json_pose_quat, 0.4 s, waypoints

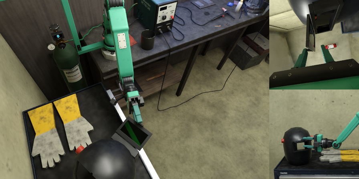R 662 -170 217, 97 -25 0, 0 0 -100, 44. Camera 908 -338 854, -51 29 -81, 47 88 2
{"arm": {"position": [0.662, -0.170, 0.217], "rotation": [0.433, -0.433, 0.559, -0.559], "gripper": 0.044}}

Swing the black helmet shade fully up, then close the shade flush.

{"arm": {"position": [0.664, -0.175, 0.148], "rotation": [0.431, -0.434, 0.560, -0.559]}}
